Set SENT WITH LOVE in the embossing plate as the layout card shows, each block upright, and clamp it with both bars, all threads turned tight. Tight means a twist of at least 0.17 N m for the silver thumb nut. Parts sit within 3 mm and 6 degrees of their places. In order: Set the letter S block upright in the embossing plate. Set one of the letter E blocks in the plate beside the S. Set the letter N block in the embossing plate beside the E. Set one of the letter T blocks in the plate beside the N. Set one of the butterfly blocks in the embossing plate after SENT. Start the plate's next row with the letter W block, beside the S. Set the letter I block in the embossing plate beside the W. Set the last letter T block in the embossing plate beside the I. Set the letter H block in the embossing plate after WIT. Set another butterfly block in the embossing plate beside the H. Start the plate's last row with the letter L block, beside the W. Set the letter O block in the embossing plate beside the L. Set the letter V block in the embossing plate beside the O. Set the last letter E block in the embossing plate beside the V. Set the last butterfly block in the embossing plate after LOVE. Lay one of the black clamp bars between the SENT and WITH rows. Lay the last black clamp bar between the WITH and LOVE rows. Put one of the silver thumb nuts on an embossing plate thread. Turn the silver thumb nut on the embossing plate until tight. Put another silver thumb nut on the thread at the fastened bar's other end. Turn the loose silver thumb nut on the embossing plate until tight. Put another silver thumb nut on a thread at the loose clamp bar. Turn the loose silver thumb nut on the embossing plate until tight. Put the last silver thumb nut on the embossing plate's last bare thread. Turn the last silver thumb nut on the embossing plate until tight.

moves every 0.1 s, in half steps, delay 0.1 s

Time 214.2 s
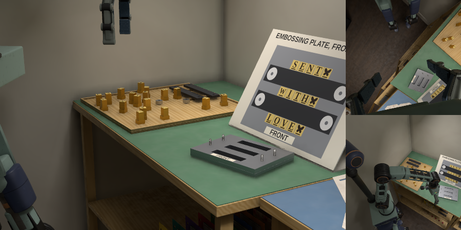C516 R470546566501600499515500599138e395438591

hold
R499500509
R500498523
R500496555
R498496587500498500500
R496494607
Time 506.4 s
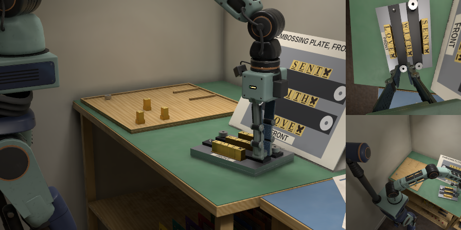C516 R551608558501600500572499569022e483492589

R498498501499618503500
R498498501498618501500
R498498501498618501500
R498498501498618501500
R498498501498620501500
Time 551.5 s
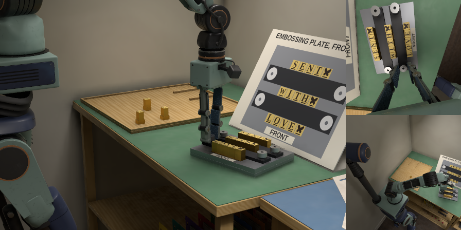C516 R523608586500600500434500425028e463477568

R501500502498618501500
R500500500498618501500
R500500500498618501500
R500500500498620501500
R500500500498620501500e509488539
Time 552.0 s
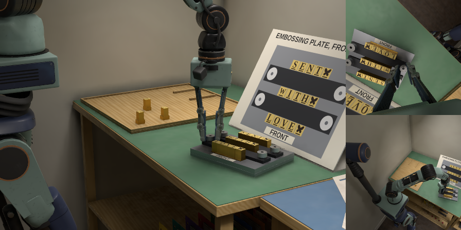C516 R523608586500600501403500525022e466472578

R500500500498618501500
R500500500498620501500
R500500500498618501500
R500500500496620501500
R500500500496620501500
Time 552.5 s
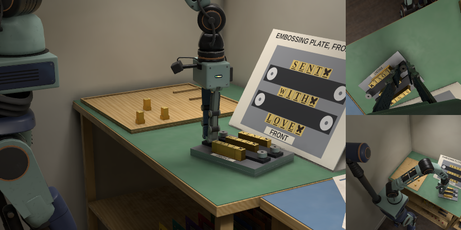C516 R523608586500600501480499598022e469469589

R500500500498620501500
R500500500498618501500
R500500500498618501500
R500500500498618501500
R500500500496618501500
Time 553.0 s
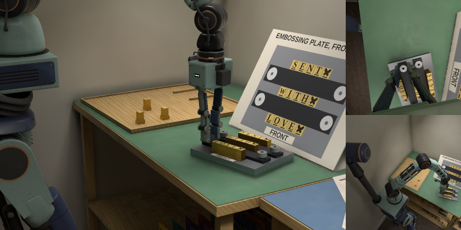C516 R523608587500600501579499561022e472469602

R500500500496620501500e510508543
R500500500498620501500
R500500500500620500500
R500500500498618501500
R500500500498618501500
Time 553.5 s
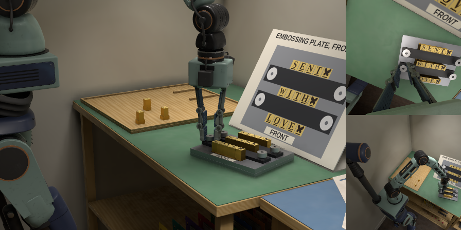C516 R523608587500600501589500455022e474471613

R500500500498620501500
R500500500498620501500
R500500500498618501500
R500500500498618501500
R500500500498618501500
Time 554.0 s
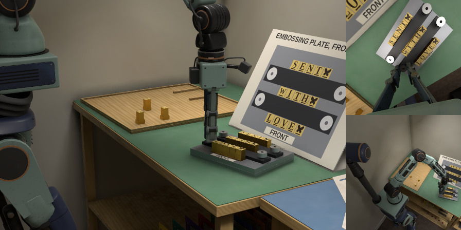C516 R523608587500600501499501400022e476475625

R500500500498612501500
R500498500498570501500
R500498500498526501500
hold
hold
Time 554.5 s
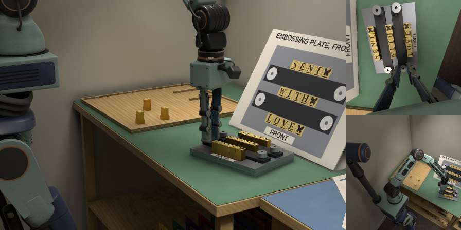C516 R523608587500600500439500421022e477480633

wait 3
R500496500
hold
hold
R500496500500452500510
R500498500500402500506
R499496498500380500500
R497500499500380500500
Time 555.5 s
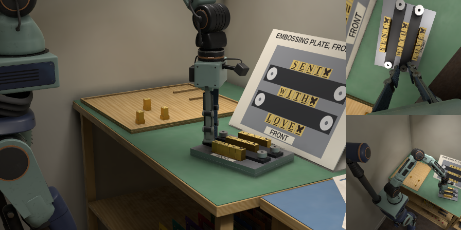C516 R523608587500600500481500402028e477477630

R498502501501380502500
R500500500501382502500
R500500500502384499500
R500500500502382499500
R500500500502382499500
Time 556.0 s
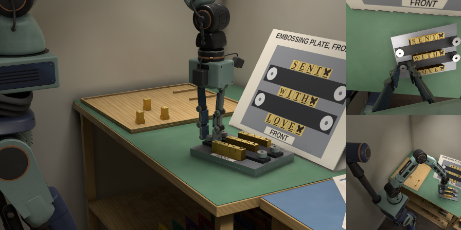C516 R523608587500600500580500441028e475472619

R501498502503382501500e489488449
R500500500500380500500
R499500498500382500500
R500500500503384501500
R500500500503382501500
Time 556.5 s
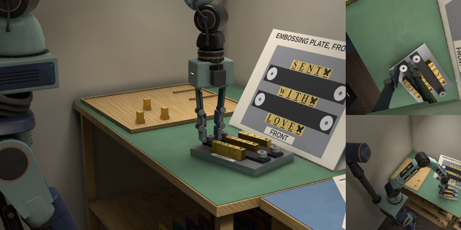C516 R523608587500600500589500546028e472469606

R500500500502380499500
R500500500502382499500
R500500500502382499500
R500500500502384499500
R498500501500384500500
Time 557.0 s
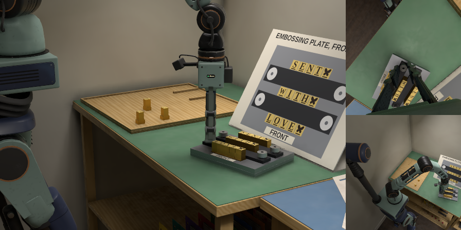C516 R524608586500600500497500600028e470469594

R498500501500382500500
R500502500503382501500
R500502500503382501500
R500500500502384499500
R500498500502382499500e488512451
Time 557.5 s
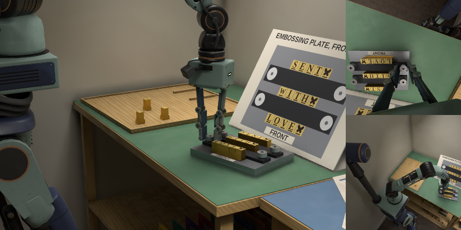C516 R523608586500600500409500542028e467471583

R500500500502380499500
R502500499502384499500
R501502502502380499500
R500500500502382499500
R500500500502382499500
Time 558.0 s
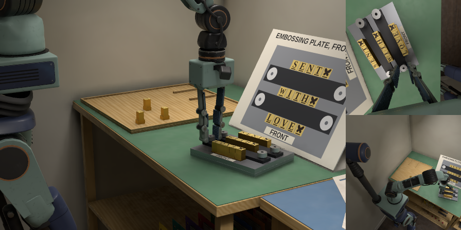C516 R524608586500600500423500436028e464475571

R500500500502382499500
R500500500502382499500e486528458
R500500500502390499500
R500500500502432499500
hold
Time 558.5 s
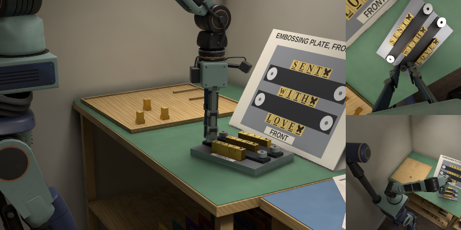C516 R523608586500600500517500401028e461482561

hold
hold
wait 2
R500502500
hold
hold
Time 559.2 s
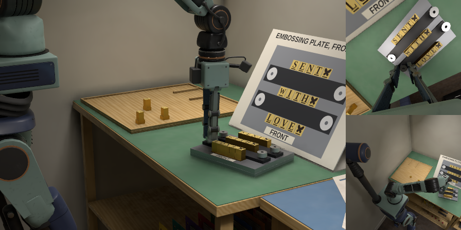C516 R524608586500600501521501402028e461482560

hold
R500502500498548501472
R499502498498596501500
R500500500497614499500
R499500498498616501500
R500500500498616501500e509480533
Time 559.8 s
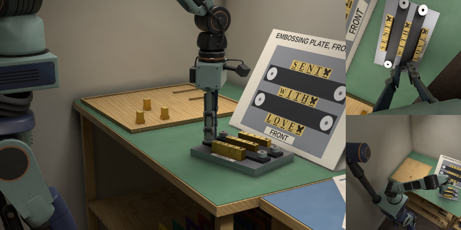C516 R523608586500600500465500406021e462479565

R499500498498614501500
R499500498498616501500
R499500498498618501500
R499500498498618501500
R499500498496616501500
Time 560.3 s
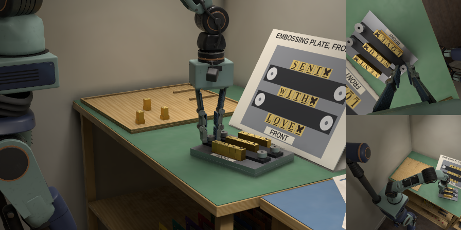C516 R523608586500600501401500487020e465473575

R499500498497614503500
R499500498499618503500
R499500498498618501500
R499500498498616501500
R499500498499616503500
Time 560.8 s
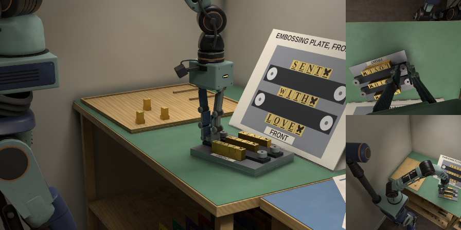C516 R524609586501600501443500582020e468470587

R499500498499618503500
R499500498498616501500
R497500499496618501500
R499500498497616503500e510500541
R499500498499616503500
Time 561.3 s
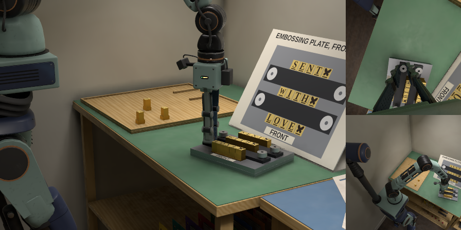C516 R523609587501600501546499589020e471469598

R497500499498620501500
R499500498498610501500
R499500498498570501500
R499500498498524501500
hold
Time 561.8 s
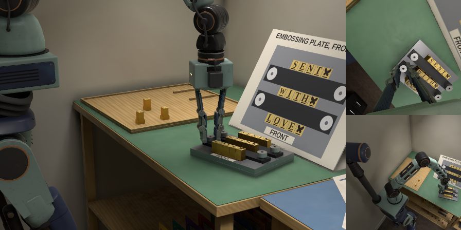C516 R523609587500600501599500516021e473470607

hold
R499500498498502501512
hold
hold
hold
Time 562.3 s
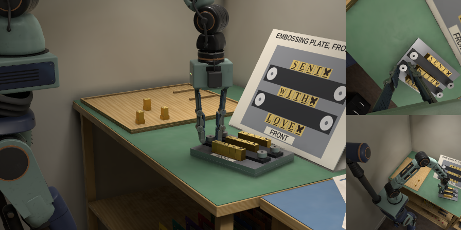C516 R523609586500600500599500513033e473470608

hold
hold
hold
R501488502
R501472502500498500500
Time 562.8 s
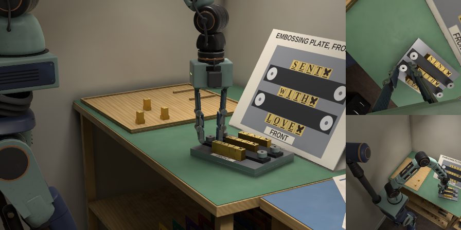C516 R523609586500600500599500513033e473470608

R501442497500488500500
R502420495503472501540
R511406488503444501540
R514404480500418500540
R518410477500406500540
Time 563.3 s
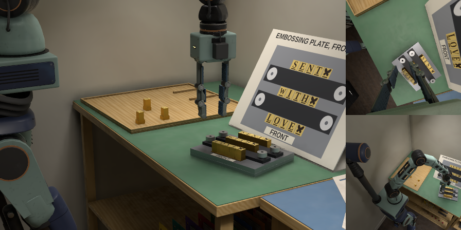C516 R525589584500600500590500543046e465461607

R516422478501402502540
R518448477501408502540
R514472480500418500540
R511490488502444499535
R506496494502470499500
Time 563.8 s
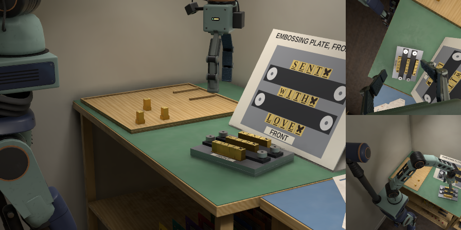C516 R529574579500600500530500596116e458456600

R503500497500488500500
hold
hold
hold
hold
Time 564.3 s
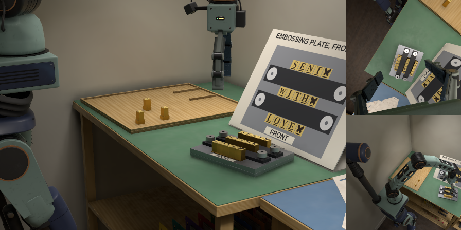C516 R529574578500600500521500598130e458456598

hold
hold
hold
hold
hold
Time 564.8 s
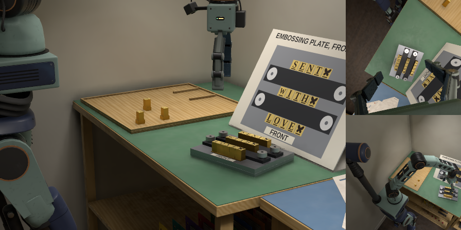C516 R529574578500600500521500598130e458456598

done
